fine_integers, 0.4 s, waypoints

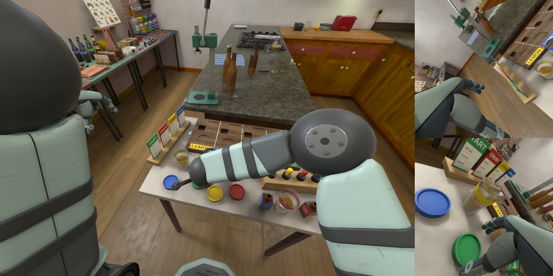R 427 121 45, -1 1 -100, 94 34 -1, 73, tips 13 -3 105, 20 83 105, 5 83 106, -9 34 55. L 404 392 299, 0 0 -100, -100 0 0, 81, tips 13 11 103, 20 -89 104, 5 -89 105, -9 -34 56. Base. Camera 134 20 579, 68 15 -71, 22 -98 0
42698,12094,4511,-18041,-25601,-2,7339,1259,-346,10478,1977,8254,10515,513,8251,10556,-870,3418,5548,40417,39198,29942,22187,-22196,-15,8060,1264,1061,10321,1979,-8892,10430,530,-8948,10526,-874,-3361,5558,0,0,0

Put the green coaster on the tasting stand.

42503,12050,3711,-18033,-25620,1,7354,1277,-354,10476,1968,8273,10588,513,8278,10564,-869,3345,5559,40327,39222,29954,22200,-22210,-1,8060,1261,1029,10332,1985,-8898,10428,485,-8950,10526,-871,-3322,5609,33,53,3
